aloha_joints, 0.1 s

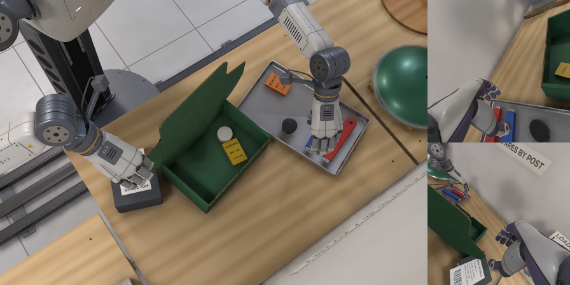R joints 27 69 -17 140 62 -81 54, 422 -243 283, -1 17 -98, 100 8 0, 44, tips 15 18 124, 21 77 125, 4 76 125, -12 77 122, -28 79 109. L joints 58 21 -53 58 67 -59 -30, 705 124 103, 3 4 -100, -63 78 1, 66, tips 15 -6 124, 21 -87 125, 4 -87 125, -13 -88 121, -28 -90 109. Torso joints 741. Base. Camera 701 -423 1238, -16 31 -94, 82 57 5
[1.008, 0.366, -0.917, 1.004, 1.173, -1.024, -0.531, 0.69, 0.015, -0.006, 0.124, 0.021, -0.087, 0.125, 0.004, -0.087, 0.125, -0.013, -0.088, 0.121, -0.028, -0.090, 0.109, 0.463, 1.203, -0.292, 2.452, 1.087, -1.420, 0.939, 0.45, 0.015, 0.018, 0.124, 0.021, 0.077, 0.125, 0.004, 0.076, 0.125, -0.012, 0.077, 0.122, -0.028, 0.079, 0.109, 0.741, 0.000, 0.000, 0.000]

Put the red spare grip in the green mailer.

[1.014, 0.363, -0.923, 0.969, 1.059, -0.969, -0.347, 0.69, 0.015, -0.006, 0.124, 0.021, -0.088, 0.125, 0.004, -0.087, 0.125, -0.013, -0.087, 0.121, -0.028, -0.090, 0.109, 0.462, 1.203, -0.292, 2.452, 1.088, -1.420, 0.939, 0.46, 0.015, 0.017, 0.124, 0.021, 0.077, 0.125, 0.004, 0.075, 0.125, -0.012, 0.078, 0.122, -0.027, 0.079, 0.109, 0.741, 0.000, 0.000, 0.000]
